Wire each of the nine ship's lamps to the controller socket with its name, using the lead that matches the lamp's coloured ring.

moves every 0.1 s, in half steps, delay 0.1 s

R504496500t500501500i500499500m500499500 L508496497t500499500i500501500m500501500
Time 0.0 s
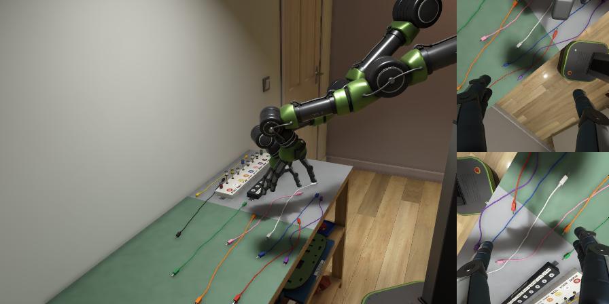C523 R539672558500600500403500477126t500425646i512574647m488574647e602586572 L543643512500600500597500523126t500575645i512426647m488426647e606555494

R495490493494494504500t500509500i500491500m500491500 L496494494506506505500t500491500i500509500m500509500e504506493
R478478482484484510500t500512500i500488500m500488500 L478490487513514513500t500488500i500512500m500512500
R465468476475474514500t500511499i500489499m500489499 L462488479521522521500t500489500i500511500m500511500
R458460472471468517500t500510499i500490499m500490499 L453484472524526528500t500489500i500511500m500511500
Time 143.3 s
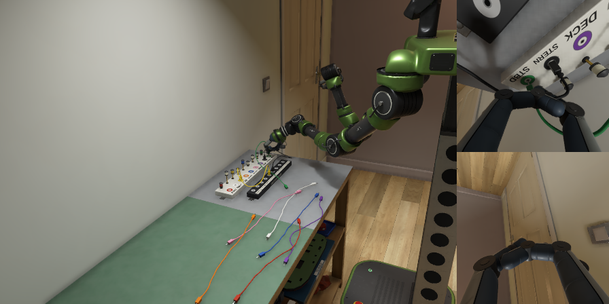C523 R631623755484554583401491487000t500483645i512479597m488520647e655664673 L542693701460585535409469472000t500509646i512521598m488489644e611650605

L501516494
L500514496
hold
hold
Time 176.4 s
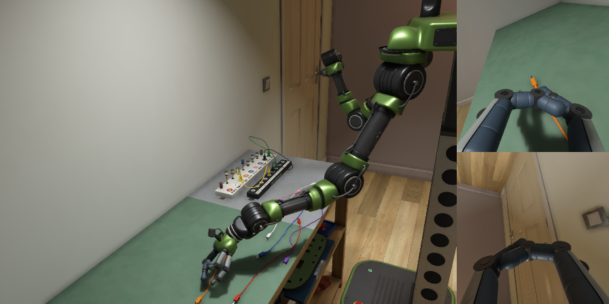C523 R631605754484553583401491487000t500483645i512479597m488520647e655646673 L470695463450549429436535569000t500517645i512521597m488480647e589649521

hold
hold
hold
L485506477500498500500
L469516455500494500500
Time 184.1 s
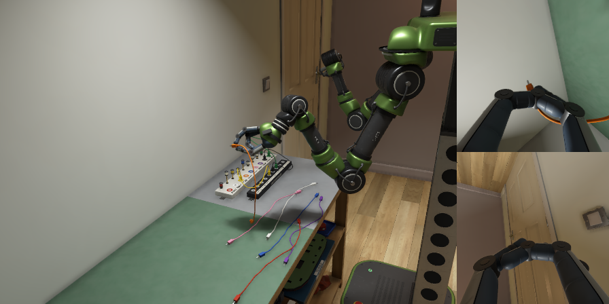C523 R631605755484553583401491487000t500483645i512479597m488520647e655646673 L505620543409537520514571431000t500509646i512521597m488490644e605658542

L567550598465530485500
L548554614465530485500
L535556623466530483500
L530556627466530483500
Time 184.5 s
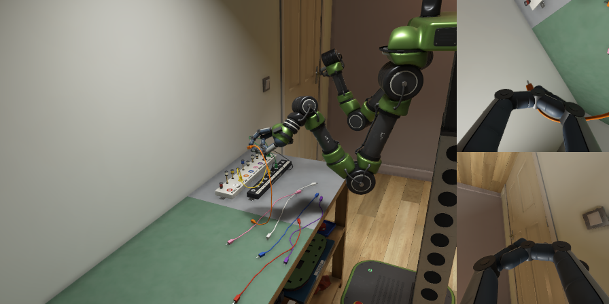C523 R631605755484553583401491487000t500483645i512479597m488520647e655646673 L516629560416549526506554416000t500509646i512521597m488490644e613660547

L528556628468528484500
L528556628467528486500
L526556627467528486500
L514558628467526486500
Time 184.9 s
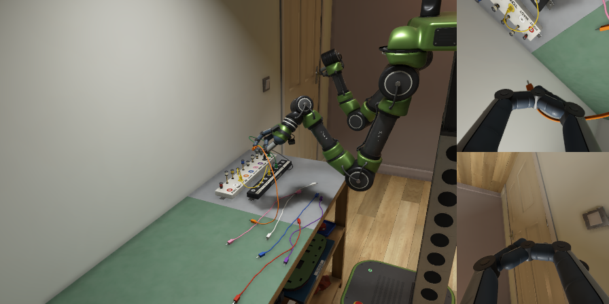C523 R631605755484553583401491487000t500483645i512479597m488520647e655646673 L520639581426561528496537407000t500509646i512521597m488490644e614660553

L501558628468524484500
L485560629468522484500
L477560627467522486500
L472560627466522487500
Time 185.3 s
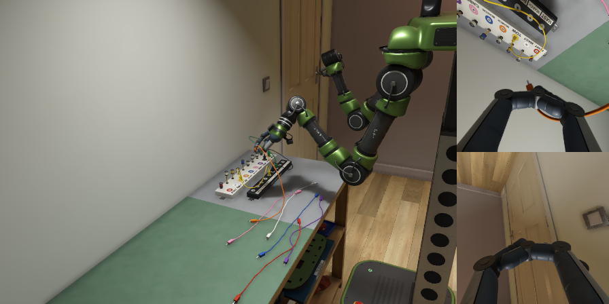C523 R631605755484554583401491487000t500483645i512479597m488520647e655646673 L519650605436573523484517403000t500509646i512521597m488490644e610657563

L472560627465524489500
L472560627466524492500
L472560627466524492500
L472558623468524493500
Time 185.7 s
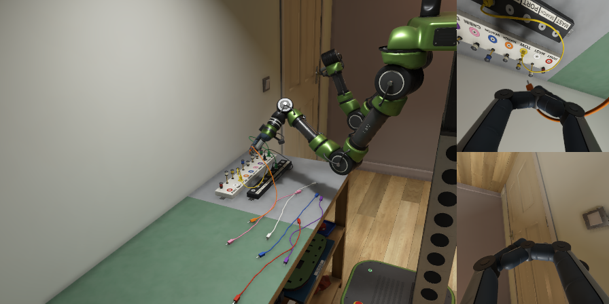C523 R631605755484554583401491487000t500483645i512479597m488520647e655646673 L515659624443580516474501404000t500509646i512521597m488490644e604650575

L474560614468522493500
L479576590469522496500
L487588563470520496500
L493572532479514496500
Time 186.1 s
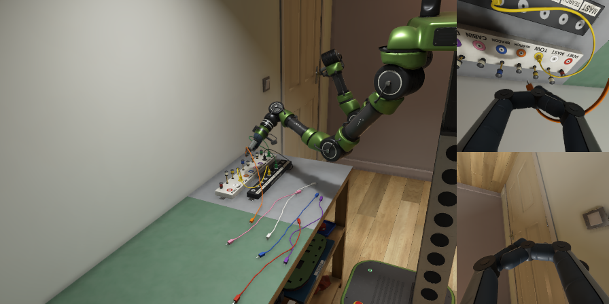C523 R631605755484554583401491487000t500483645i512479597m488520647e655646673 L511671642447585507462484409000t500509646i512521597m488490644e599642587

hold
hold
L499502497500502500500
hold
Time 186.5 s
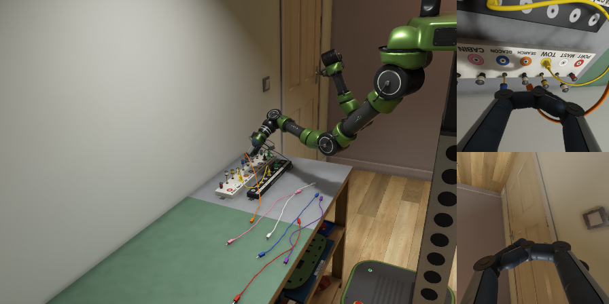C523 R631605755484554583401491487000t500483645i512479597m488520647e655646673 L510678645449586504457478412000t500509646i512521597m488490644e599640589

hold
L501528498492506498500
L501554498483510498500
L501566498483510498500
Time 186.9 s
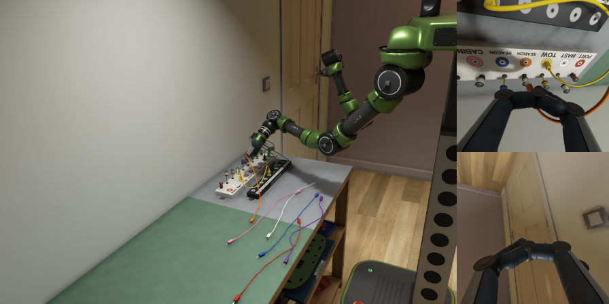C523 R631605755484554583401491487000t500483645i512479597m488520647e655646673 L510682645449586502455475414000t500509646i512521597m488490644e598640589

L501556498487508498500
L502536496494504499500
L502518496
hold
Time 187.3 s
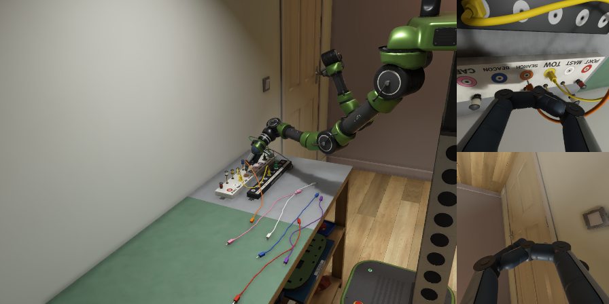C523 R631605755484554583401491487000t500483645i512479597m488520647e655646673 L510689645450586498452471417000t500509646i512521597m488490644e598639590

hold
hold
hold
hold
hold
L500498496
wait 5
L504506496499500502500
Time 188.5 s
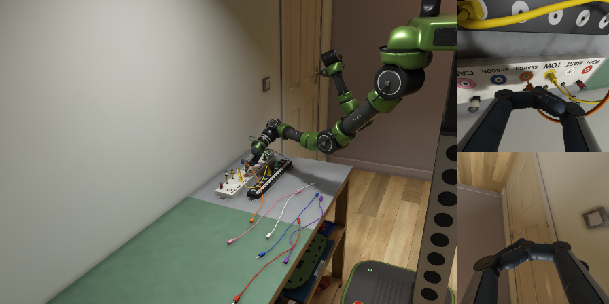C523 R631605755484554583401491487000t500483645i512479597m488520647e655646673 L510690645450586498452471417000t500509646i512521597m488490644e598639590

L504512496
L504514497
L498510499
L496508500
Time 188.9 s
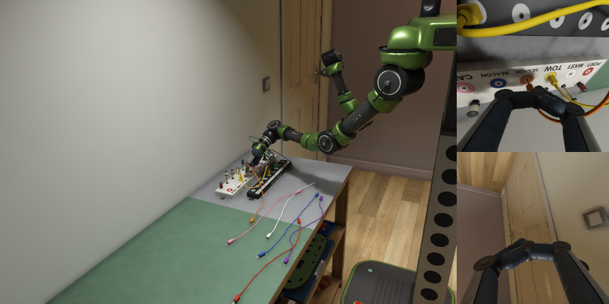C523 R631605755484554583401491487000t500483645i512479597m488520647e655646673 L510692645449586498452470418000t500509646i512521597m488490644e598639591

L494508499
L496508498
L499508497
L502510496
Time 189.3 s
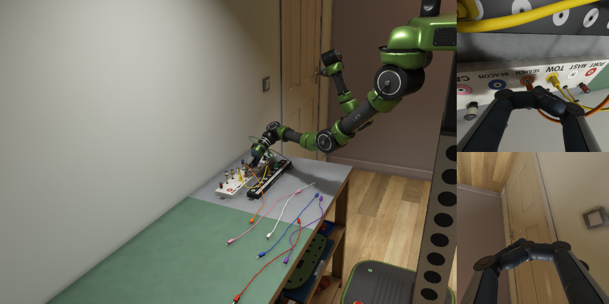C523 R631605755484554583401491487000t500483645i512479597m488520647e655646673 L510693645449586498452470418000t500509646i512521597m488490644e597638591

L502512496
L502510496
hold
hold
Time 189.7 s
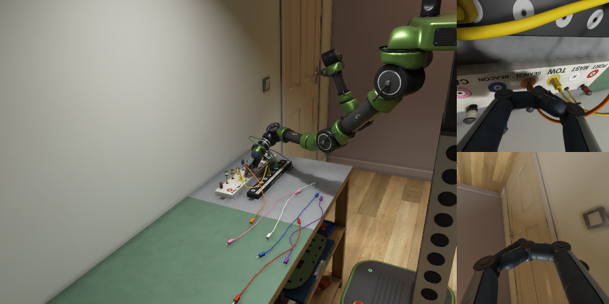C523 R631605755484554583401491487000t500483645i512479597m488520647e655646673 L510695645449586498452470417000t500509646i512521597m488490644e597638591

hold
L502508496
L502512496
L502516496
L500518496
L500520496498500499500
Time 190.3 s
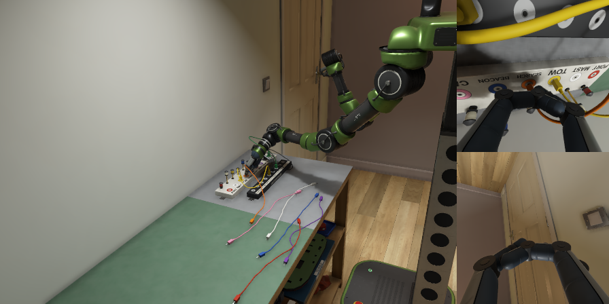C523 R632605755484554583401490487000t500483645i512479597m488520647e655646673 L510696645449586498452470418000t500510646i512521597m488490644e597637592

L500518496
L501520494
L501522494
L501524494
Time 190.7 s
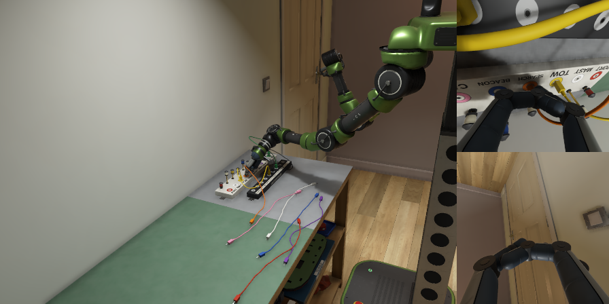C523 R632605755484553583401490487000t500483645i512479597m488520647e655646673 L510697645448585498452469418000t500510646i512521597m488491643e597636593

hold
L500520491
hold
hold
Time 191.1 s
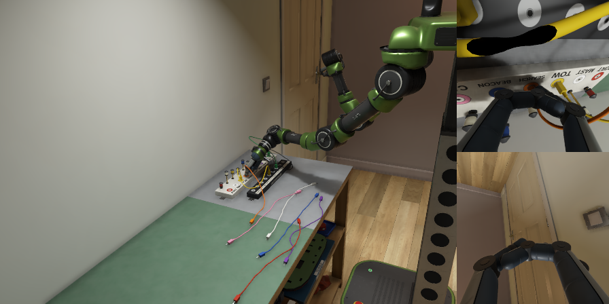C523 R632605755484554583401490487000t500483645i512479597m488520647e655646673 L510697646448585498452469418000t500511646i512521597m488491642e597636593

L500508491
L500500491
L500494491
L502490492
hold
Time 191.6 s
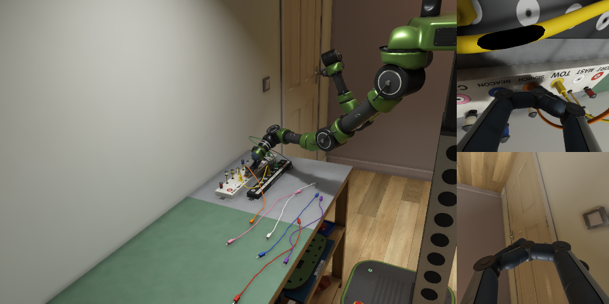C523 R631605755484554583401491487000t500483645i512479597m488520647e655646673 L510697645449586498452469418000t500510646i512521597m488490643e597637592

hold
hold
L501494494
hold
hold
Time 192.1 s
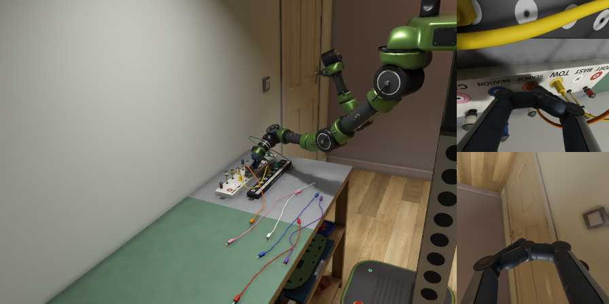C523 R631605755484554583401491487000t500483645i512479597m488520647e655646673 L510697645449586498452469418000t500510646i512521597m488490644e597637592

Lt500513499m500492498
Lt500511498
Lt500510497m500492498
Lt500505500m500489500
Lt500500501m500494503
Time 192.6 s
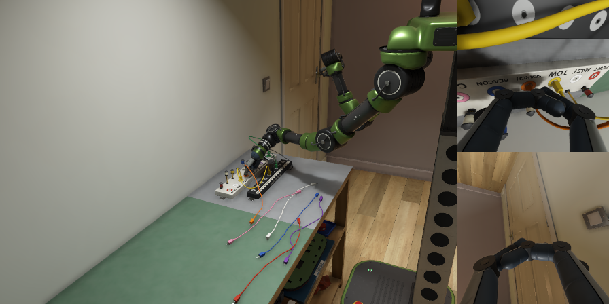C523 R631605755484553583401491487000t500483645i512479597m488520647e655646673 L510696644449586497452469418002t500521644i512521597m488481641e597637592

Lt500497502m500499504
Lm500503503
Lm500503502
hold
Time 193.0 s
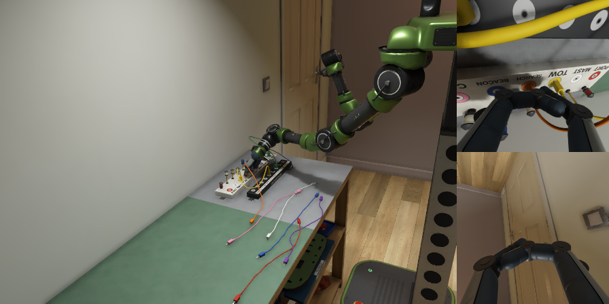C523 R631605755484554583401491487000t500483645i512479597m488520647e655646673 L510696645449586497452469418000t500518646i512521597m488480646e597637592

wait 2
L513486496
L527472496502500501500
L538450495505498503500
L543434495512494508500
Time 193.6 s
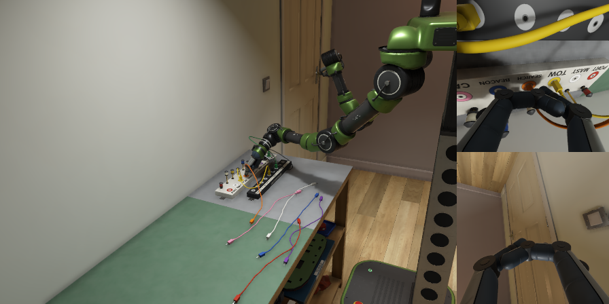C523 R631605755484554583401491487000t500483645i512479597m488520647e655646673 L512694645449586498452470418000t500518646i512521597m488480646e600640590

L537428494521488513500
L528434494530484517500
L521440495536480522500
L516446495538478523500
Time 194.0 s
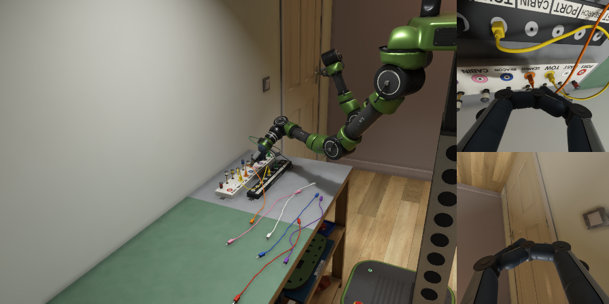C523 R631605755484554583401491487000t500483645i512479597m488520647e655646673 L518683644443582505460477411000t500518646i512521597m488480646e605646585

L514446494539478524500
L513446493539478524500
L513446488540478522500
L509448482538478521500
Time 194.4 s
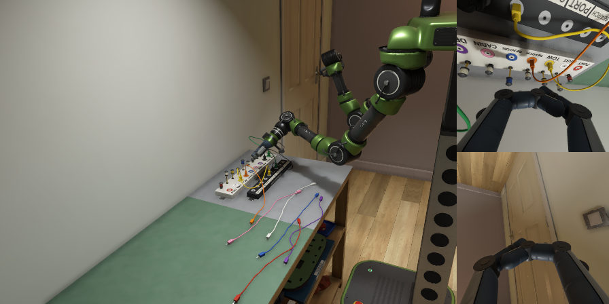C523 R631605755484554583401491487000t500483645i512479597m488520647e655646673 L520674644431571514473493404000t500518646i512521597m488480646e609650581

L506454474538478521500
L504460466538476521500
L502470456538476521500
L500478451538476521500
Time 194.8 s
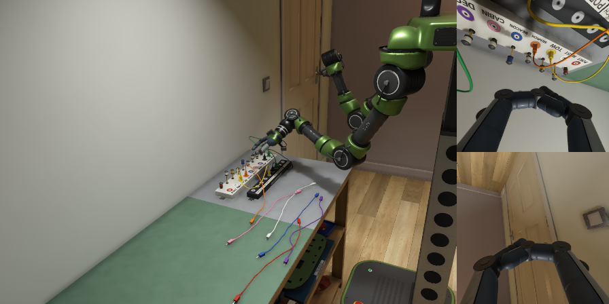C523 R631605755484554583401491487000t500483645i512479597m488520647e655646673 L520666640421558519486512402000t500518646i512521597m488480646e613653575

L500488446538476521500
L499494444538476521500
L500500442538476521500
L500502442538476521500
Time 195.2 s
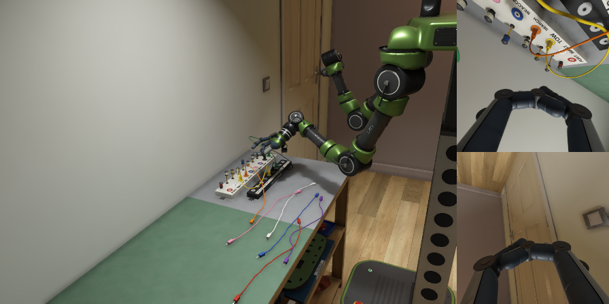C523 R631605755484554583401491487000t500483645i512479597m488520647e655646673 L520664632412544519496532405000t500518646i512521597m488480646e617657568

L499502444538476521500
L499502444538476521500
L499502444538474521500
L499500444538474521500
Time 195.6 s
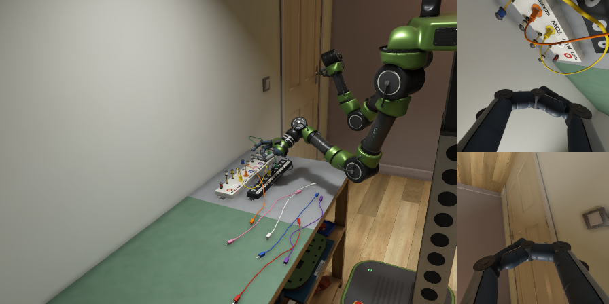C523 R631605755484554583401491487000t500483645i512479597m488520647e655646673 L519664623405529514504552415000t500518646i512521597m488480646e621659560

L501500445539474520500
L501502445539476520500
L500502446539476520500
L498502445539474520500
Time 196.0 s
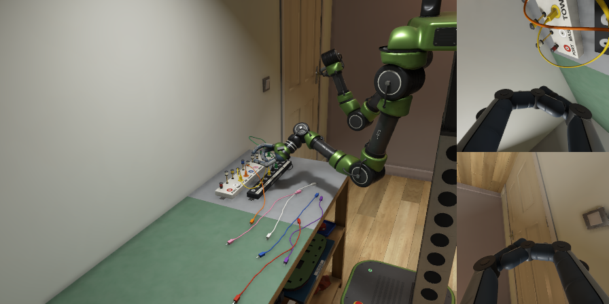C523 R631605755484554583401491487000t500483645i512479597m488520647e655646673 L519664614401516505508570429000t500518646i512521597m488480646e624661555

L498500445539474520500
L498500445539474520500
L498500445540474518500
L498502445538474517500
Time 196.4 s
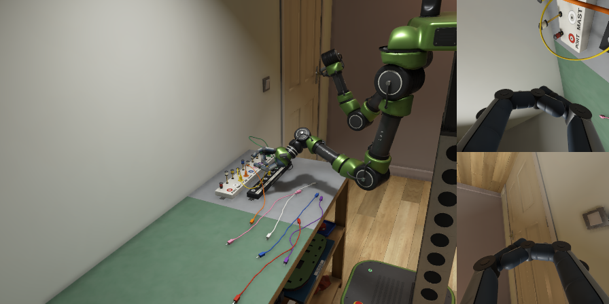C523 R631605755484554583401491487000t500483645i512479597m488520647e655646673 L519664605400505493508585448000t500518646i512521597m488480646e626662551

L498500445538474517500
L500500446538474517500
L500500446538474517500
L498500445538474517500
